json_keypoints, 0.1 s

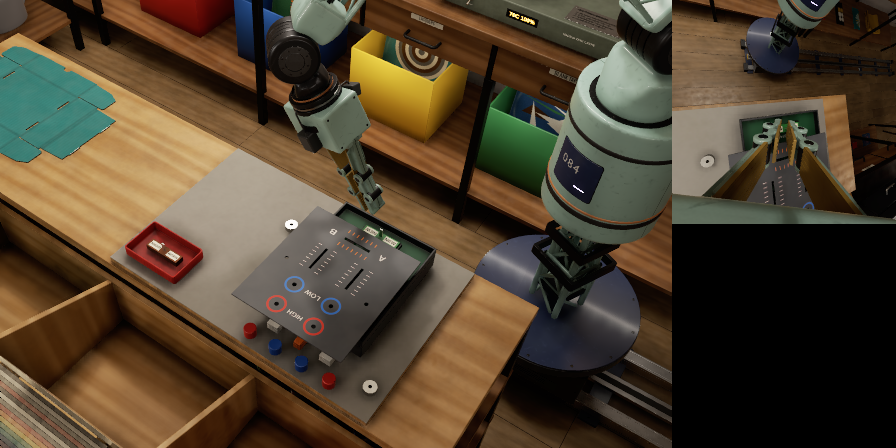R 691 -24 142, -32 31 -90, -16 92 37, 12. Base. Camera 1253 761 1154, -35 -56 -75, -87 49 4
{"arm": {"points": [728.8, -60.4, 249.3, 693.6, -38.2, 135.7, 688.4, -9.0, 147.5]}, "base": [0.0, 0.0, 0.000]}

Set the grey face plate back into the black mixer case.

{"arm": {"points": [739.4, -108.8, 234.9, 696.7, -56.9, 134.2, 697.2, -30.7, 152.6]}, "base": [0.1, 0.1, 0.000]}
